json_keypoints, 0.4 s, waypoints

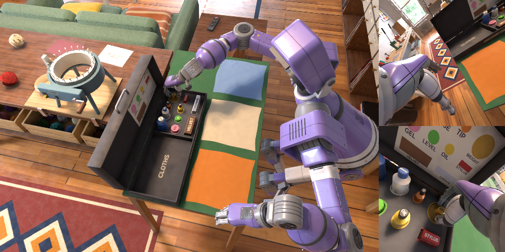R 677 -111 46, 0 0 -100, 100 -9 0, 27, tips 15 26 124, 24 68 125, 7 68 125, -10 40 66. L 326 482 208, 0 0 -100, -100 0 0, 96, tips 15 12 123, 21 -106 124, 4 -106 125, -13 -107 122. Base. Camera 401 717 1096, 13 -53 -84, -98 -18 -4
{"right": {"points": [676.2, -111.0, 166.2, 653.3, -109.3, 46.1, 700.1, -113.5, 46.3], "thumb": [14.9, 25.7, 124.2], "index": [23.7, 67.6, 125.2], "middle": [6.6, 67.9, 125.3], "ring": [-9.8, 40.3, 65.9]}, "left": {"points": [325.6, 481.9, 327.7, 267.7, 481.8, 207.7, 383.7, 481.9, 207.8], "thumb": [15.0, 11.9, 123.1], "index": [21.1, -105.6, 124.3], "middle": [4.0, -106.1, 125.3], "ring": [-12.6, -106.8, 121.5]}, "base": [0.0, 0.0, 0.000]}

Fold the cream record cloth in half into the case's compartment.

{"right": {"points": [673.9, -111.2, 202.2, 650.0, -109.3, 82.3, 697.3, -113.6, 82.2], "thumb": [14.7, 25.9, 124.2], "index": [23.8, 67.3, 125.2], "ring": [-10.0, 40.7, 65.7]}, "left": {"points": [365.4, 440.1, 316.7, 320.8, 440.2, 196.6, 410.6, 439.2, 196.8], "thumb": [15.2, -4.6, 124.3], "index": [21.0, -90.3, 125.5], "middle": [4.0, -91.1, 125.3], "ring": [-12.5, -90.1, 121.6]}, "base": [0.0, -0.1, 0.000]}
